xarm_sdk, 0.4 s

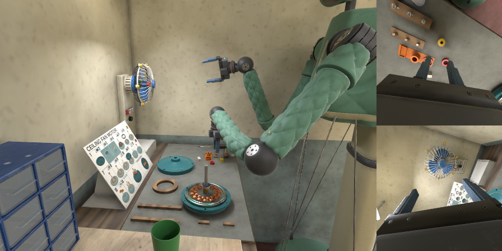R 701 1 1346, 98 11 -17, -10 -42 -90, 110. L 626 45 911, 0 0 -100, -40 92 0, 40. Base. Camera 401 1270 1403, 30 -92 -27, -95 -31 0
right.set_servo_cartesian([701.3, 0.9, 1346.1, -100.4, -23.7, -79.2])
right.set_gripper_position(850)
left.set_servo_cartesian([625.7, 45.3, 910.8, 179.9, 0.0, -156.5])
left.set_gripper_position(310)
base.move(0.0, 0.0, 0.0)

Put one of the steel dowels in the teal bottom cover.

right.set_servo_cartesian([701.4, 0.8, 1346.0, -100.4, -23.7, -79.2])
left.set_servo_cartesian([631.7, -15.9, 892.2, 180.0, 0.1, -164.3])
base.move(0.0, -0.1, 0.0)
